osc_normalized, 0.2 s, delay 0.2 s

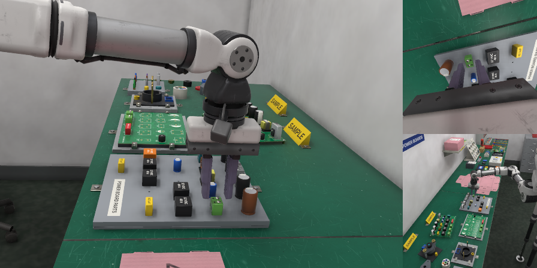R 736 -259 40, 0 0 -100, -100 0 0, 27. Base. Camera 620 -818 342, 14 93 -34, 99 -12 7

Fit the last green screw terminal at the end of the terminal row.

[0.000, 0.000, 0.000, 0.000, 0.000, 0.000, 0.51, 0.000, 0.000, 0.000]
